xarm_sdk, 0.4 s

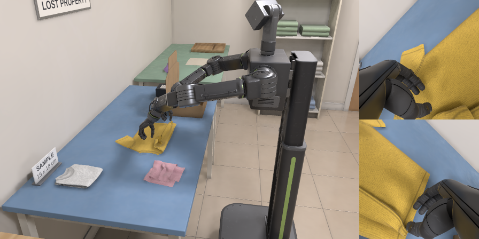R 571 -184 43, -14 2 -99, 98 -13 -14, 22, tips 13 22 105, 18 57 105, 3 56 105, -11 57 102, -23 59 92. L 623 45 44, -14 0 -99, -99 0 14, 23, tips 13 -22 104, 17 -57 105, 3 -57 105, -11 -57 102, -23 -59 91. Base. Camera 183 1440 821, 17 -89 -42, -98 -19 -1
right.set_servo_cartesian([570.7, -183.9, 42.5, -171.9, -0.2, 82.4])
right.set_gripper_position(231)
right.move_thumb(12.8, 22.1, 104.5)
right.move_index(17.8, 56.9, 105.1)
right.move_middle(3.5, 56.4, 105.4)
right.move_ring(-10.9, 56.6, 102.2)
right.move_little(-23.5, 59.0, 91.5)
left.set_servo_cartesian([623.0, 45.0, 44.2, 172.2, 0.0, -89.7])
left.set_gripper_position(239)
left.move_thumb(12.5, -21.6, 104.3)
left.move_index(17.3, -56.5, 105.2)
left.move_middle(3.5, -57.2, 105.3)
left.move_ring(-10.6, -57.0, 102.2)
left.move_little(-22.7, -59.1, 91.3)
base.move(0.0, 0.0, 0.0)

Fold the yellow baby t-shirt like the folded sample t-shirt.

right.set_servo_cartesian([570.2, -183.9, 52.7, -173.8, 0.1, 82.4])
right.set_gripper_position(234)
right.move_thumb(12.8, 21.5, 104.3)
right.move_index(17.9, 57.5, 105.5)
right.move_little(-23.4, 59.1, 91.5)
left.set_servo_cartesian([622.8, 45.0, 52.4, 174.2, -0.2, -89.7])
left.move_thumb(12.5, -21.7, 104.3)
left.move_index(17.3, -56.4, 105.2)
left.move_middle(3.3, -57.5, 105.6)
left.move_ring(-11.0, -57.1, 102.2)
base.move(0.0, -0.1, 0.0)
